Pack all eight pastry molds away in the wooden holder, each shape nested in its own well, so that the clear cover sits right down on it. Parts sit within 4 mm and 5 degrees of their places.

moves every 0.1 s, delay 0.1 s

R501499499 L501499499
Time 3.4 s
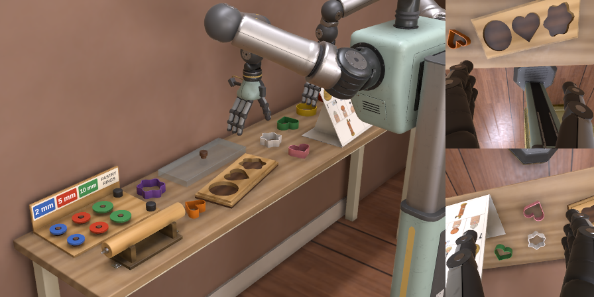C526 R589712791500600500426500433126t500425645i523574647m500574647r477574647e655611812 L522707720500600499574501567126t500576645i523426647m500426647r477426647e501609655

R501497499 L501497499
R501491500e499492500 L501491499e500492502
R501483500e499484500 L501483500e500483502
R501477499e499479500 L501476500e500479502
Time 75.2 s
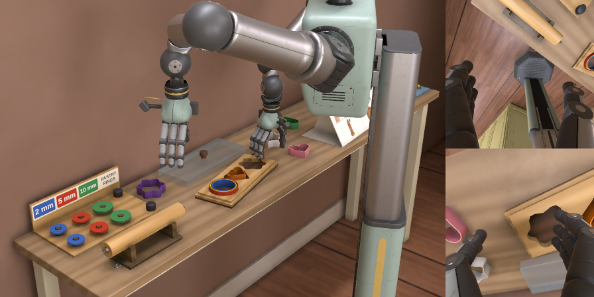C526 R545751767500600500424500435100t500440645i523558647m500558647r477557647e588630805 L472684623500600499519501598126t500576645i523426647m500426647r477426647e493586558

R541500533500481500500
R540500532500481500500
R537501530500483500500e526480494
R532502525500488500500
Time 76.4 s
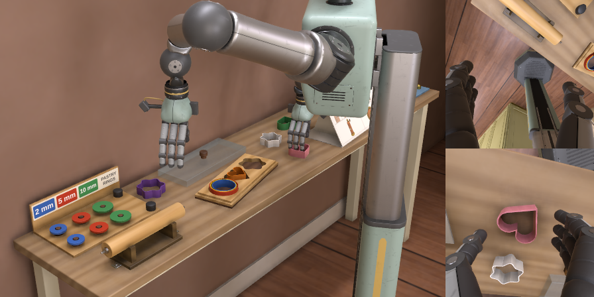C526 R574754791500600500456500410100t500440645i523558647m500558647r477557647e608615802 L472684623500600499519501598126t500576645i523426647m500426647r477426647e492586558

hold
hold
R500499498
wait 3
R502503500t500504500i500497500m500497500r500498500
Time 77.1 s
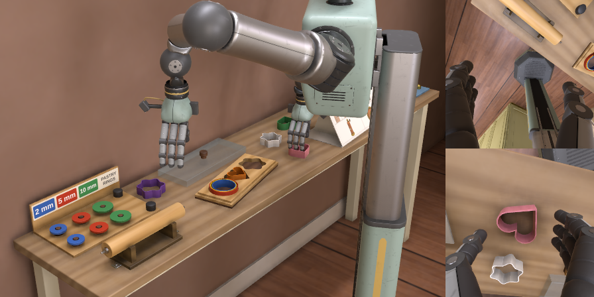C526 R574754791500600500456500410100t500440645i523558647m500558647r477557647e608615802 L472684623500600499519501598126t500576645i523426647m500426647r477426647e492586558

R503508501t500507500i500494500m500493500r500494500
R503512501t500510500i500490500m500490500r500491500
R502514501t500510500i500489500m500489500r500489500
R502512500t500508500i500489500m500489500r500489500
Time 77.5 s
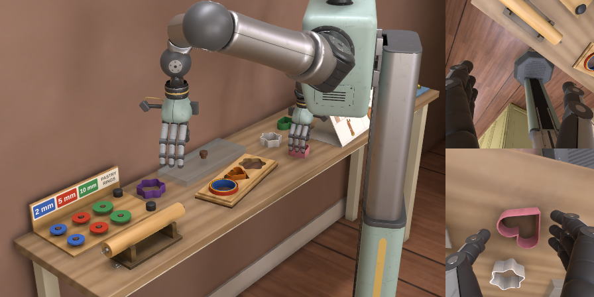C526 R575758792500600500456500410086t500447645i523550647m500550647r477551647e606617803 L472684623500600499519501598126t500576645i523426647m500426647r477426647e492586558

R502507499t500506500i500490500m500490500r500489500
R501502499t500505500i500495500m500495500r500496500
Rt500507500i500496500m500496500r500496500
Rt500497500i500499500m500499500r500499500
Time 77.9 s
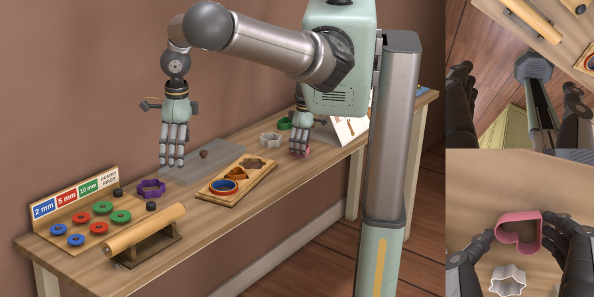C526 R575761792500600500456500410069t500454645i523541647m500541647r477541647e603619803 L472684623500600499519501598126t500576645i523426647m500426647r477426647e492586558

Rt500501500i500496500m500496500r500496500
Rt500505499i500494499m500494499r500494499
Rt500509499i500494499m500494499r500494499
hold
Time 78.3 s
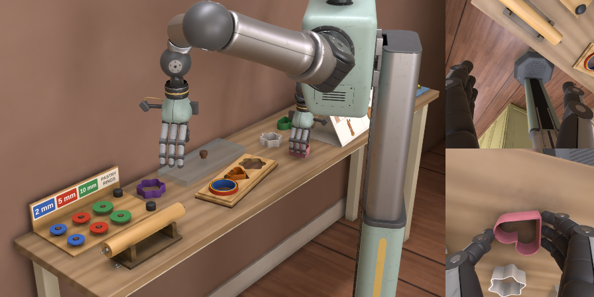C526 R575761792500600500456500410066t500454645i523538646m500538646r477538646e603619803 L472684623500600499519501598126t500576645i523426647m500426647r477426647e492586558

Rt500512499i500493499m500493499r500493499
hold
R501494499m500493500
R500487498i500493500
R496478496
R490472492501498500500
